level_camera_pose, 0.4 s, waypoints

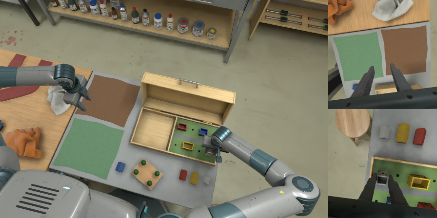R 247 1196 283, 0 100 0, -97 0 25, 33. L -374 1011 470, 0 100 0, 25 0 97, 49. Base. Camera 1265, 0 92 40, 100 0 0
R562799321500600500403500525033 L406753367500600500525500597049 B500500500

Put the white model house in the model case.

R561800320500600499403500526029
